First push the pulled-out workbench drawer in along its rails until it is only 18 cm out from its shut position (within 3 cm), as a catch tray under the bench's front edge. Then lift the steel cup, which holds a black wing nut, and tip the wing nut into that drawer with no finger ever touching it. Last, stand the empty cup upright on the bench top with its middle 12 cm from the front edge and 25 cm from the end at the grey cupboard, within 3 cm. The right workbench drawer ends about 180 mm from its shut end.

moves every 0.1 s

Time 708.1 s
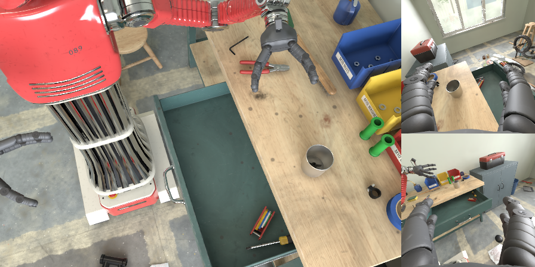C564 R409686318596528493488518402126t518426647i518574647m482574647r482426647e311739337 L552689378508528404403524499126t518574647i518426647m482426647r482574647e512734475

R500499500 L500499500
R500496501e494494500 L500496501
R500489501e484480499 L500489501e500496493
R499480501e478468499 L499480501e501491488
R499475501e480463499 L499474501e502485489
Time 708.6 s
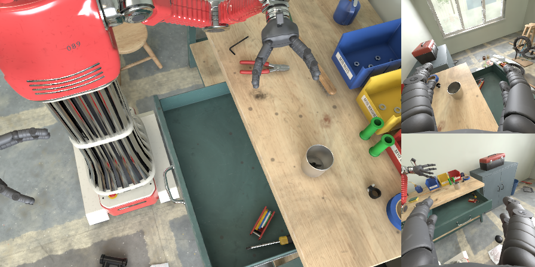C564 R409681318596528493488518402126t518426647i518574647m482574647r482426647e306731336 L552684378508528404403525499126t518574647i518426647m482426647r482574647e512732472

R499472500e483461498 L500472501e503481491
R500473500e485464499 L501474500e502481492
R500477500e486467501 L500477500e500482494
R500482500e486471504 L499482500e497485495
R500489500e486477505 L500489500e496491495
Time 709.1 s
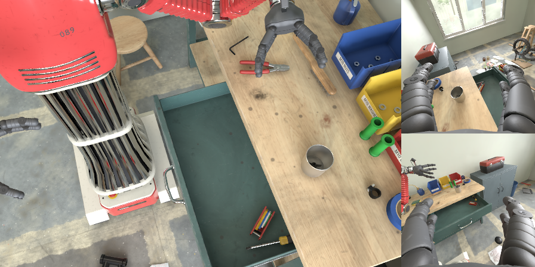C564 R409669318596528493488518402126t518426647i518574647m482574647r482426647e298712336 L552672378508528404403525499126t518574647i518426647m482426647r482574647e513722469

Re491489504 Le497498496
hold
hold
R499498501
hold
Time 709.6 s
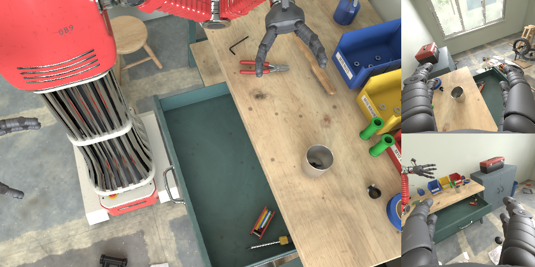C564 R409669318596528493488518402126t518426647i518574647m482574647r482426647e295709337 L552672378508528404403525499126t518574647i518426647m482426647r482574647e512721467

R503508503499500501500
R510523506499500502500
R516539510499499504500
R520548513498499505500
R522554514497499505500
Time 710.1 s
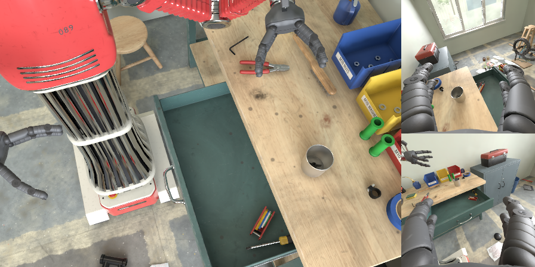C564 R417687322594533494488515402126t518426647i518574647m482574647r482426647e297715341 L552672378508528404403525499126t518574647i518426647m482426647r482574647e513721467

R522557514497499505500
R522557514498499505500
R522556514498500506500
R522555514498500506500
R523556515498499506500
